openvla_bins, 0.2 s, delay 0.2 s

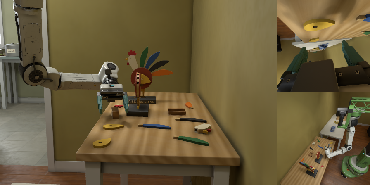R -100 68 1221, 16 72 -67, 98 -2 21, 94. Base. Camera 1175, 0 -98 -19

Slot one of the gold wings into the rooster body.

128 129 128 127 129 128 254 128 128 128
